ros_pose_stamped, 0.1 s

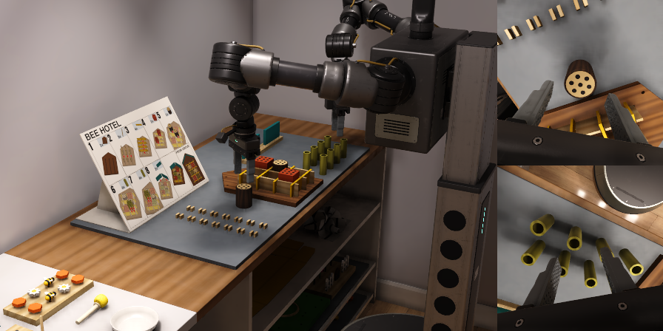R 366 -228 884, 1 0 -100, -61 79 -1, 52. L 476 227 864, 0 0 -100, 83 -56 0, 68. Base. Camera -487 1998 1681, 44 -82 -36, -88 -47 0
right_pose: {position: {x: 0.3663, y: -0.2282, z: 0.8842}, orientation: {x: -0.323, y: 0.946, z: -0.002, w: 0.003}}
right_gripper: {position: 0.0524}
left_pose: {position: {x: 0.4756, y: 0.2273, z: 0.8640}, orientation: {x: 0.883, y: 0.469, z: 0.001, w: 0.001}}
left_gripper: {position: 0.0683}
base: {forward: 0.0000, left: 0.0000, turn_left: 0.000}

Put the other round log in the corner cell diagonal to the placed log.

right_pose: {position: {x: 0.3668, y: -0.2271, z: 0.8843}, orientation: {x: -0.323, y: 0.947, z: -0.002, w: -0.001}}
left_pose: {position: {x: 0.4758, y: 0.2278, z: 0.8642}, orientation: {x: 0.883, y: 0.469, z: 0.001, w: 0.001}}
